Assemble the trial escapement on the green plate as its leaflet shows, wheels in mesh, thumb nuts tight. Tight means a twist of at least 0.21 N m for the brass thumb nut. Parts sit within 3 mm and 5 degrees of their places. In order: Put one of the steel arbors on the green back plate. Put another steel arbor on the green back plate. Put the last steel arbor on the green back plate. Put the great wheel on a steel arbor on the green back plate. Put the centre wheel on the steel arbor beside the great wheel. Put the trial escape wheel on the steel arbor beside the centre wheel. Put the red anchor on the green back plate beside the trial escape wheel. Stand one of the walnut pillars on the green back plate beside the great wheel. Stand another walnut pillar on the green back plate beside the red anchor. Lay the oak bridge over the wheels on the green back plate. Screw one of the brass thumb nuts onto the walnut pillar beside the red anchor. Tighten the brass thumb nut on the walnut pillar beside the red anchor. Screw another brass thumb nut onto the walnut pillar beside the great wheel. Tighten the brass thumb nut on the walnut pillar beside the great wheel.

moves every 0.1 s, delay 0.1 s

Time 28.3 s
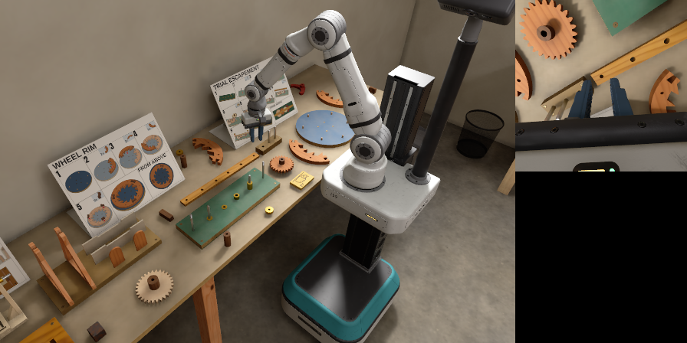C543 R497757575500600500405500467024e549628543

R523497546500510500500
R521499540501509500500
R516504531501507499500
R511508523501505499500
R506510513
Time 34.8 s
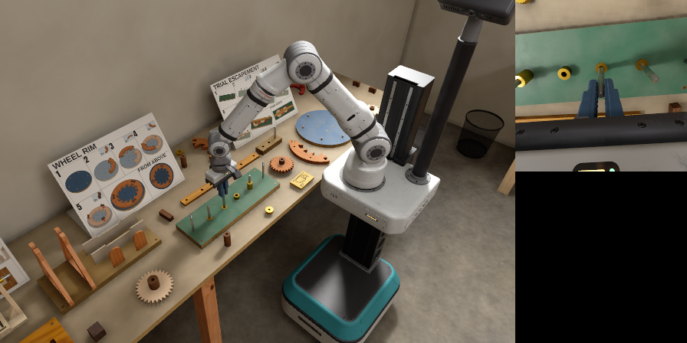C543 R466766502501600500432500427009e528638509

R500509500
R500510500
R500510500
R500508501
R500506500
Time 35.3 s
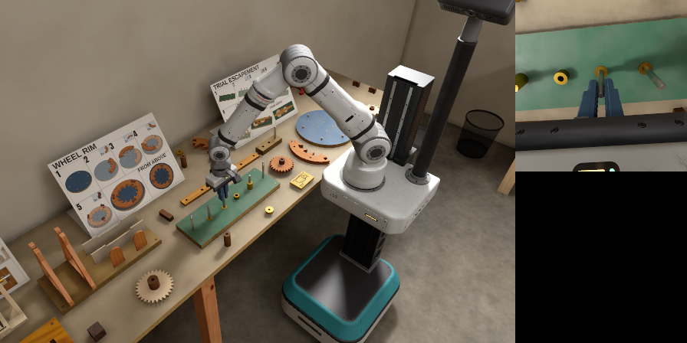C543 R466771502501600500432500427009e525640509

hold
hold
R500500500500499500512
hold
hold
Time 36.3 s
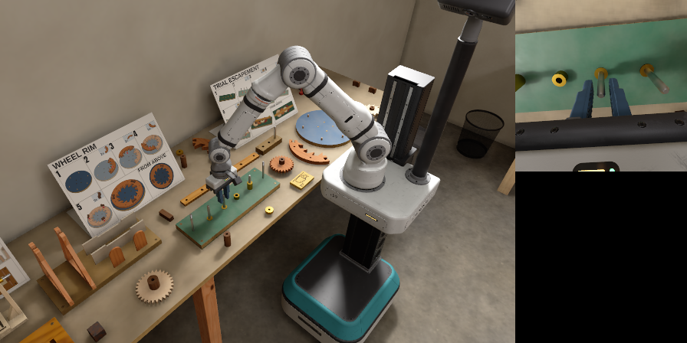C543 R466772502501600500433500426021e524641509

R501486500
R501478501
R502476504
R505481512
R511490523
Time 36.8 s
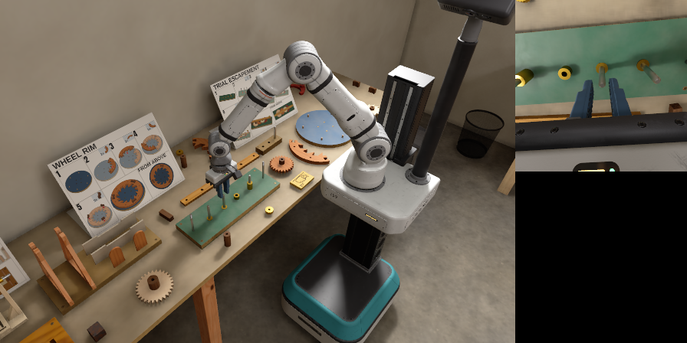C543 R466765503500600500433500426021e529637509

R518495536
R522496546
R525497551
R525497552
R526497552
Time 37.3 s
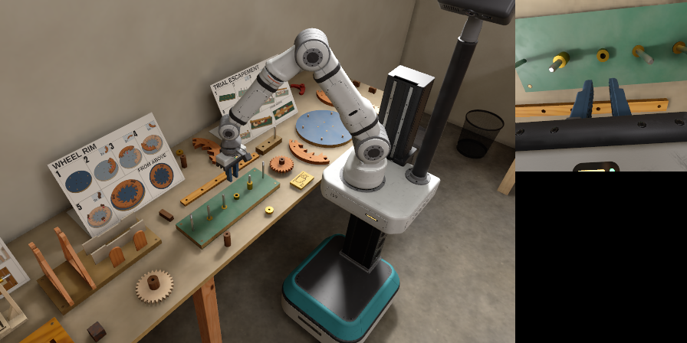C543 R475761522500600500433500426021e536632519

R525497552500500500503
R525497552
R525497552
R526497552
R526497553
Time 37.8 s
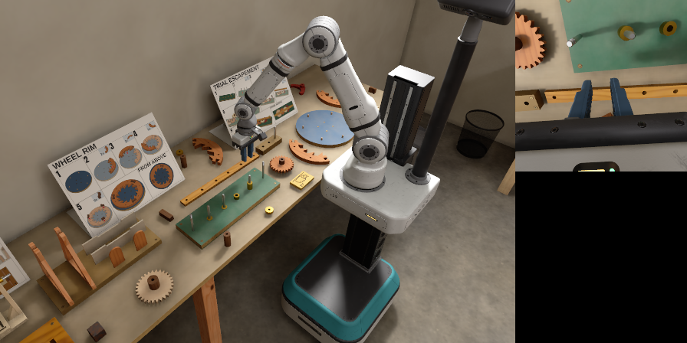C543 R487760546500600499433499426024e544628531

R525497553
R525497552
R525496552
R525496553
R525497553
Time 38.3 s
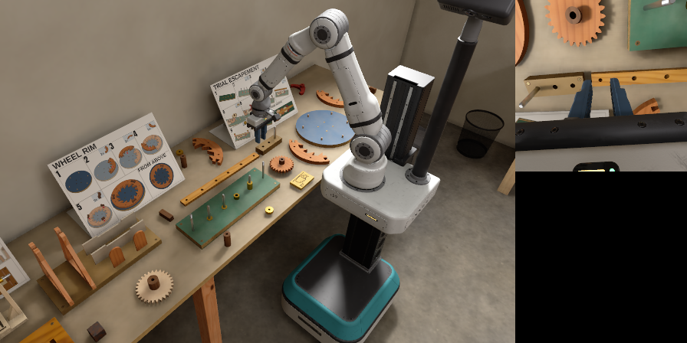C543 R501758576500600499433499426024e551627543

R525498551
R523497547
R521498543
R516503533501500500500
R511507524
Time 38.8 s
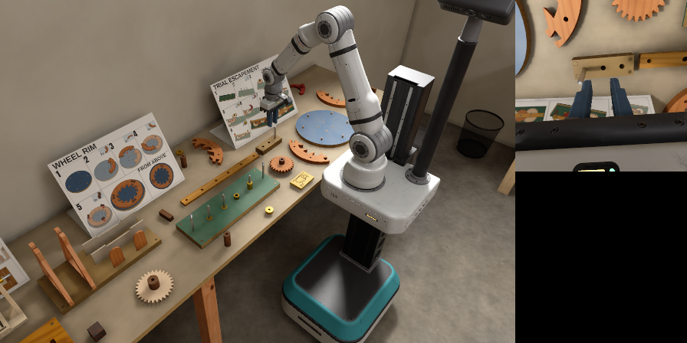C543 R514757601500600499433499426024e557629555

R506509513
R502509505
R500506501
hold
hold
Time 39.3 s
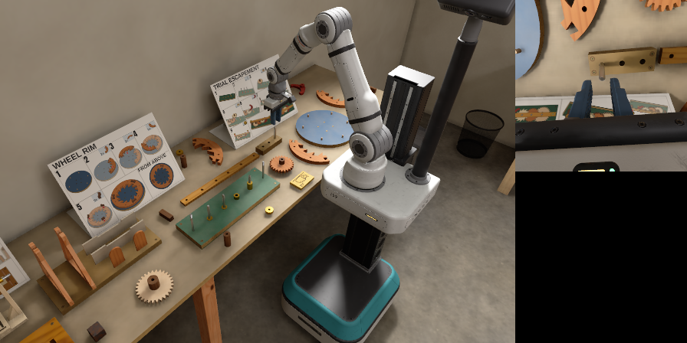C543 R517761608500600500433500426024e557632560

hold
R499507499500501500497
R499514499
R500522499
R500524499
R500521499
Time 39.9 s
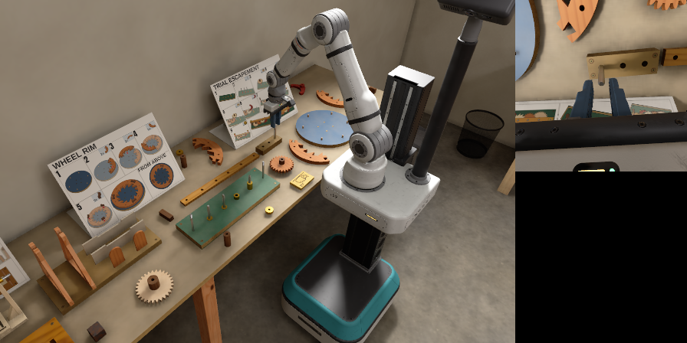C543 R517766608500600500432500427021e554634562

R499513500
R500506500
hold
R500500500
R500500500500500500479
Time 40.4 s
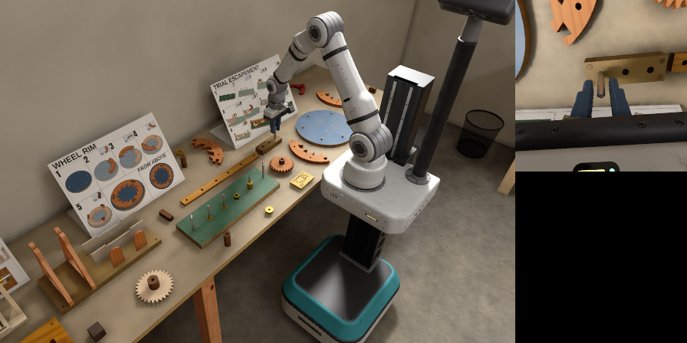C543 R517772607500600500432500427021e552638565

hold
hold
hold
hold
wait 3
R500493500
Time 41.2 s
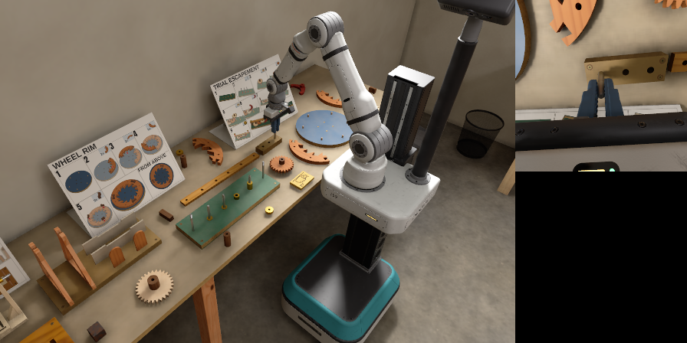C543 R517772607500600500432500427009e552638565

R500484500
R499471499
R498462495
R494460487
R490466476
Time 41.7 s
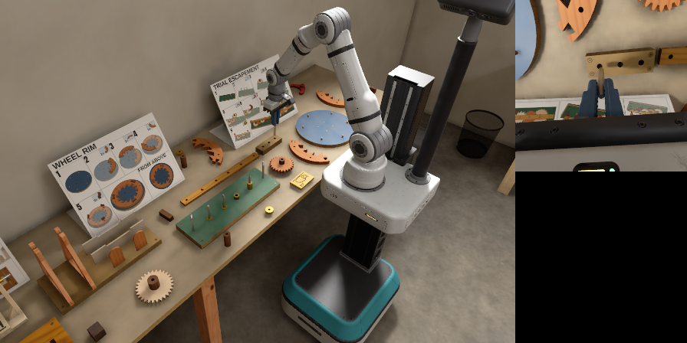C543 R516760606500600500432500427009e556632560

R484479463
R480491454
R478498449
R478499448
R478500447
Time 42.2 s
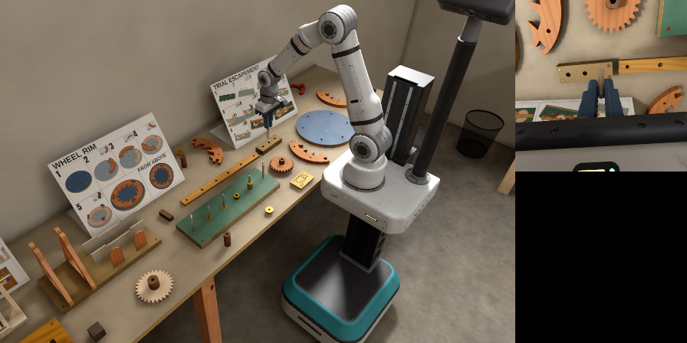C543 R507752585500600500432500427009e557626546

R477500447
R477500447
R477500447
R478500448
R477500448
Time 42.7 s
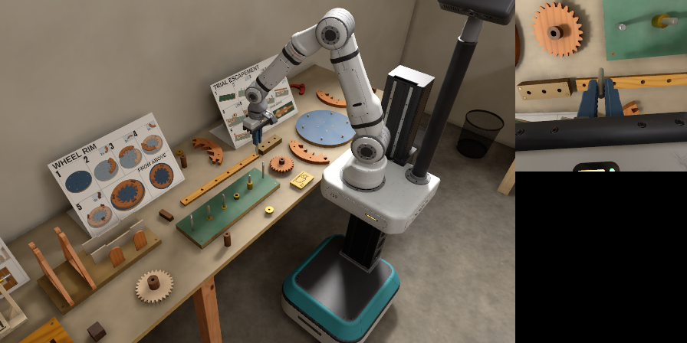C543 R497752560500600500432501427009e553624534

R477500448
R477500447
R477500447
R478500448
R480503453
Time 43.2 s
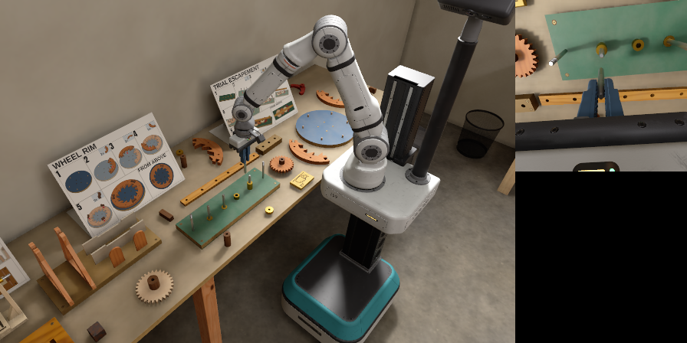C543 R484752530500600500432501427009e548625523

R482507460
R487515472
R491520483
R496519493
R499512498
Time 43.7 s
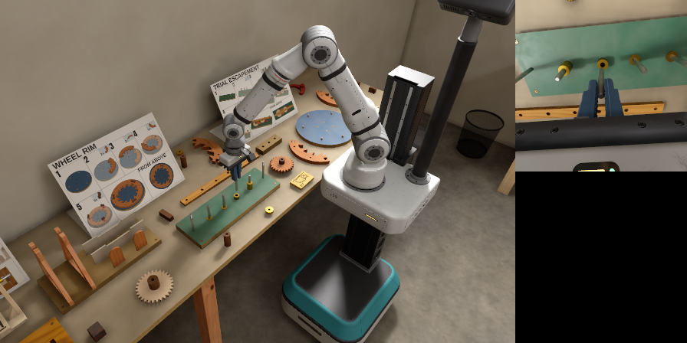C543 R477757515500600500432500427009e540629515

R500505499
hold
R500500500
hold
hold
hold
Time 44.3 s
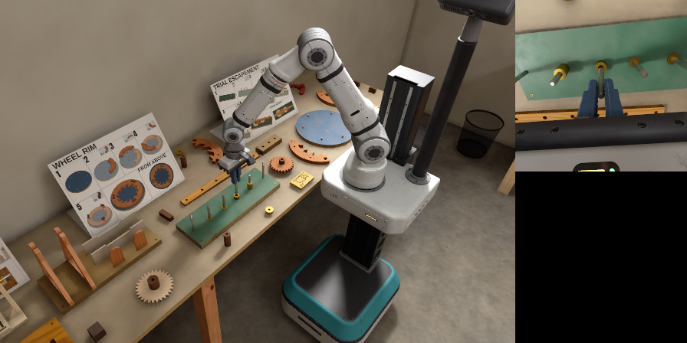C543 R477761514500600500432500427009e537631515

R500503500
R500507500
R500509500
R500509500
R500511501
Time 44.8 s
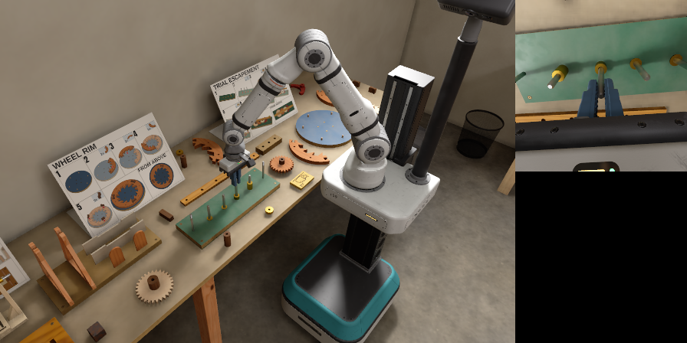C543 R477764514500600500432500427009e536632515

R500514501
R500516500
R500514500
R500511500
R500508500
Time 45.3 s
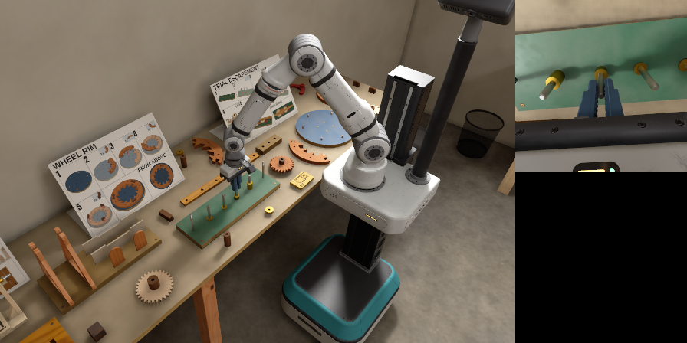C543 R477771514500600500432500427009e531635515

hold
hold
hold
R500501500500500500512
hold
hold
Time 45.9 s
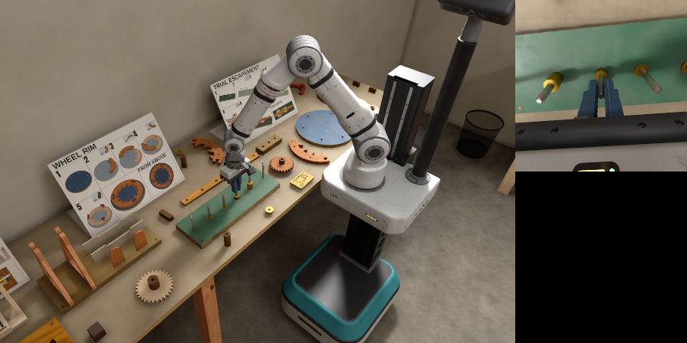C543 R477772514500600500432500427011e530636515

hold
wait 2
R500493500
R500485500
R500478500
R499475498500500500503
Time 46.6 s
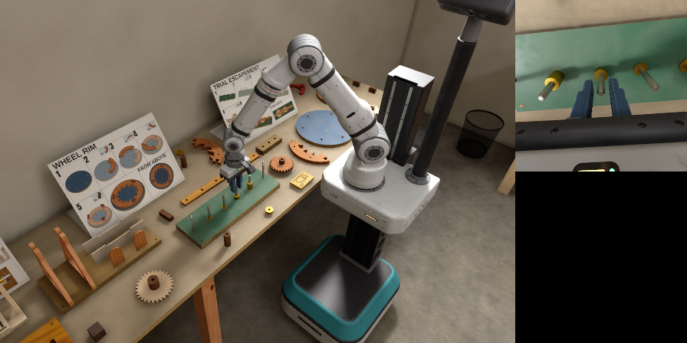C543 R477770514500600500432500427021e531635515

R494480489
R488487479500500500509
R480493467
R474494458500500500505
R472494453
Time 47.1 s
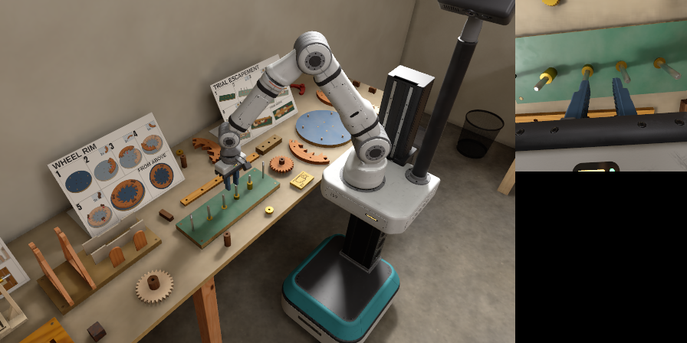C543 R472761507500600500432500427030e535633511

R471494451500500500506
R471494451
R471494452500501500505
R471494452
R471494452499501500505
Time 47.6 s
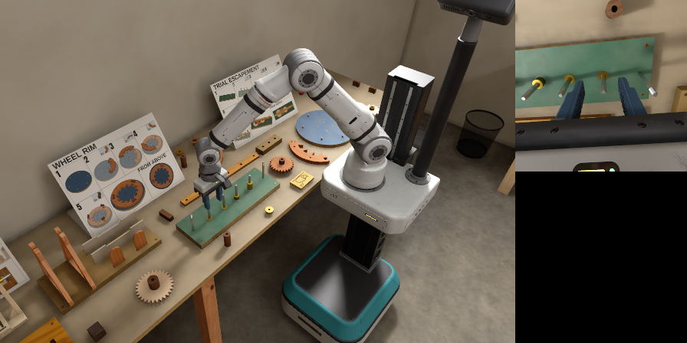C543 R457758482500600501432501427046e527640499

R473494455
R476495459
R480495466
R484496473500500501503
R489497482
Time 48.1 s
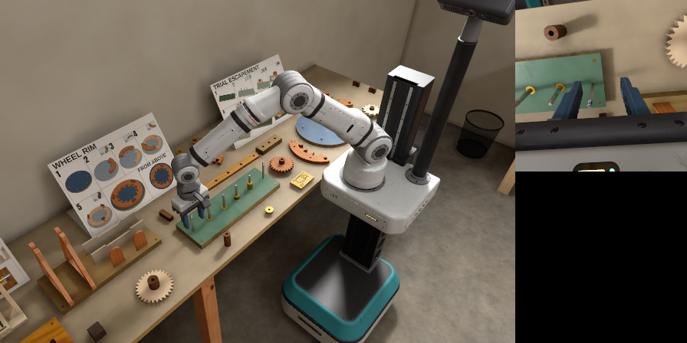C543 R445756461501600500431501428051e520651488

R493499489
hold
hold
hold
hold
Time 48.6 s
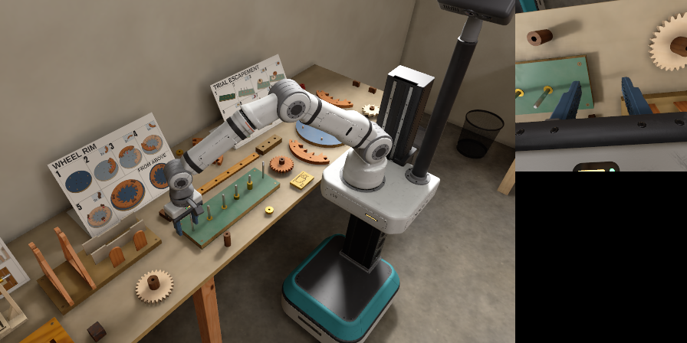C543 R441755454500600500431500428054e518654485

B502500500
B508500501
B517500501
B526500502
B533500504
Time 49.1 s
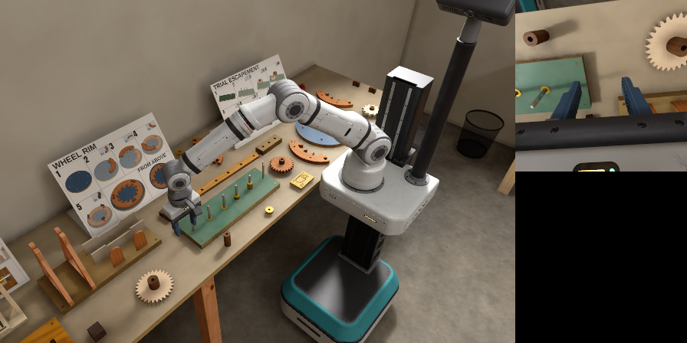C543 R439755452500600500431500428054e516654483

R500500499 B539500505
B543500506
B544501507
B543501507
B541501506
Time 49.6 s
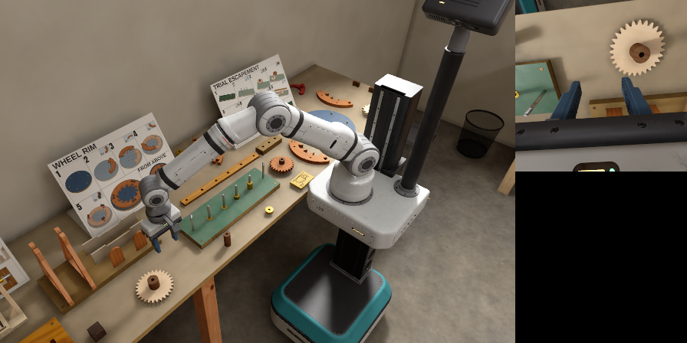C543 R425755435500600500431500427054e503654468

B536502504
B528502502
B519503498
B510503495
hold
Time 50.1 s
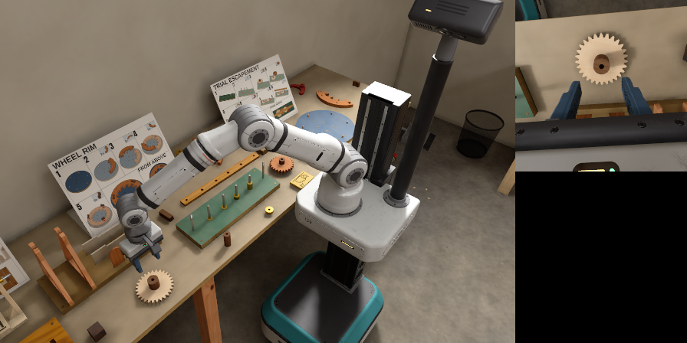C543 R416755420500600500433500426054e492654454

hold
hold
hold
hold
R500506501 B500500500
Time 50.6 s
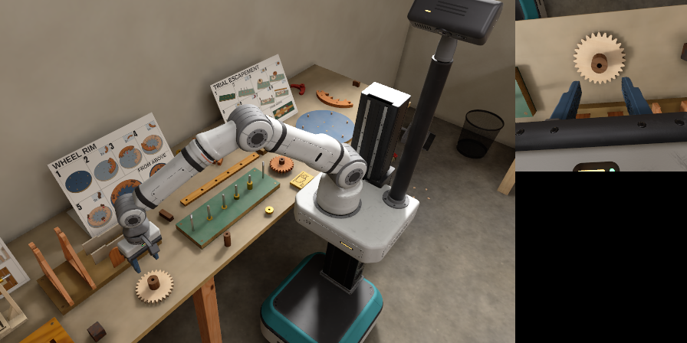C543 R415755420500600500433500426054e492654453

R500515501500500500495
R500529502
R500540502500500500491
R500544503
R500541502
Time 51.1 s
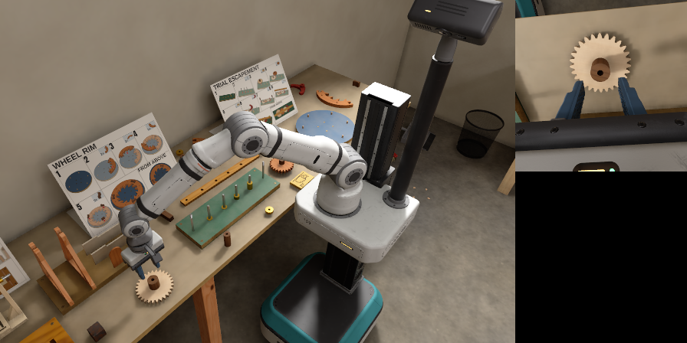C543 R415768421500600500433500426045e488659452

R500535502
R500530501
R500521500
R500513500
R500505500
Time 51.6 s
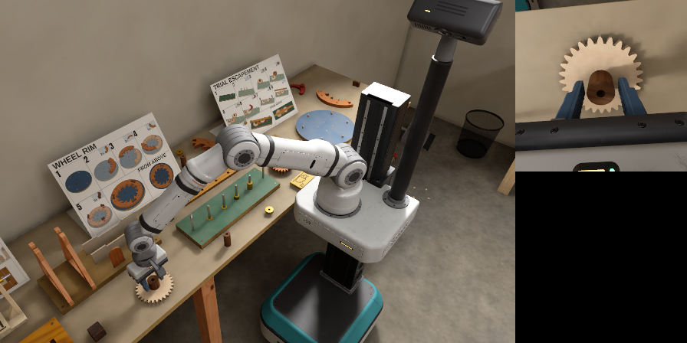C543 R415784421500600500433500426045e483668451

hold
hold
R500500500500500500460
R500500500500500500460
R500500500500500500460
R500499500500500500460
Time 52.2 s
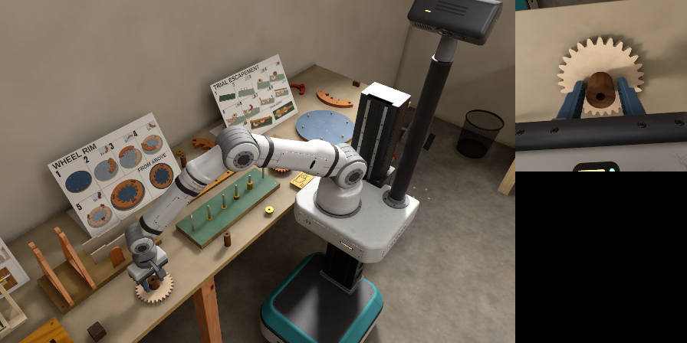C543 R415785421500600500433500426039e483669450

R500499500500500500466
hold
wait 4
R501493500
R501486500
R501472501
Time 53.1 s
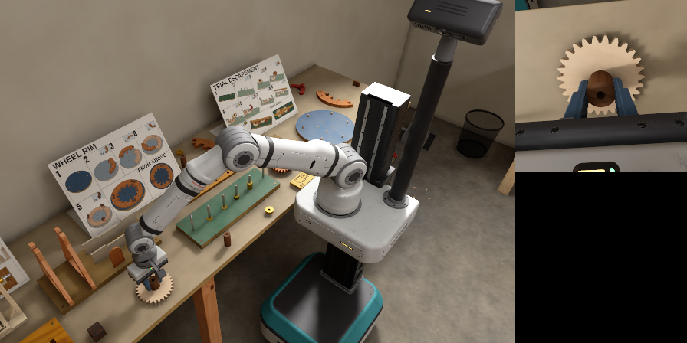C543 R415784421500600500433500426031e483668451

R502462503
R505455509
R511457518
R517465530
R522475540500499500500
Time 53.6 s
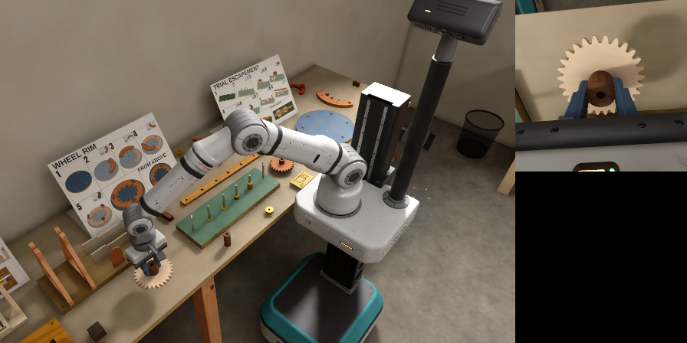C543 R417765425500600500433500426031e490656455

R525483545
R526486546500499499500
R527487546500499499500
R527487546
R527486547501499500500
